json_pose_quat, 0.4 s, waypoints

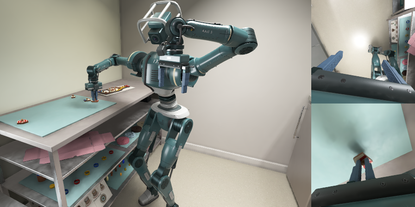R 317 -398 934, 1 1 -100, -99 -12 -1, 11. L 318 375 1180, 0 0 -100, 0 -100 0, 110. Base. Camera 801 833 1335, -62 -71 -32, -76 65 3
{"right": {"position": [0.317, -0.398, 0.934], "rotation": [0.005, -0.748, 0.664, -0.001], "gripper": 0.011}, "left": {"position": [0.318, 0.375, 1.180], "rotation": [0.000, -1.000, -0.001, -0.001], "gripper": 0.110}, "base": [0.000, 0.000, 0.000]}

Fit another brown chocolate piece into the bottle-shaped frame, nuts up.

{"right": {"position": [0.227, -0.513, 0.950], "rotation": [-0.001, -0.879, 0.477, -0.002], "gripper": 0.009}}
